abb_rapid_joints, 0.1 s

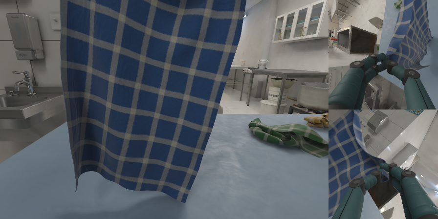R joints 33 53 -14 135 24 -32 83, 483 -120 1215, 77 61 18, 29 -59 75, 0, tips 0 -1 144, 12 1 147, -12 3 147. L joints 102 67 -46 114 82 -85 72, 485 120 1296, 70 -27 -66, -70 -10 -71, 0, tips 0 5 144, 12 -2 146, -12 1 145. Torso joints 488. Base. Head 0 17. Camera 202 0 1091, 95 0 -30, 0 -100 0
T_ROB_R: MoveAbsJ [32.7,53.5,-14.0,135.4,23.5,-31.6,83.3], vmax, fine, tool0;
T_ROB_R: g_MoveTo 0.0;
T_ROB_R: Set_thumb [0.0,-1.2,144.1];
T_ROB_R: Set_index [11.5,1.3,146.5];
T_ROB_R: Set_middle [-11.5,2.9,146.8];
T_ROB_L: MoveAbsJ [102.5,67.5,-46.1,113.5,82.4,-85.3,71.6], vmax, fine, tool0;
T_ROB_L: g_MoveTo 0.0;
T_ROB_L: Set_thumb [0.0,5.1,144.3];
T_ROB_L: Set_index [11.5,-2.4,146.1];
T_ROB_L: Set_middle [-11.5,0.7,145.0];
Set_torso [487.9];
Set_base [0.0,0.0,0.0];
Set_head [-0.1,17.3];

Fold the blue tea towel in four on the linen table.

T_ROB_R: MoveAbsJ [38.7,62.9,-14.3,136.9,33.3,-37.1,86.3], vmax, fine, tool0;
T_ROB_R: Set_thumb [0.0,20.9,129.8];
T_ROB_R: Set_index [11.5,-17.5,135.8];
T_ROB_R: Set_middle [-11.5,-16.8,136.0];
T_ROB_L: MoveAbsJ [102.3,68.4,-45.7,114.8,82.9,-85.3,72.2], vmax, fine, tool0;
T_ROB_L: Set_thumb [0.0,-16.9,130.8];
T_ROB_L: Set_index [11.5,16.4,136.3];
T_ROB_L: Set_middle [-11.5,16.5,136.2];
Set_base [0.0,-0.1,0.0];
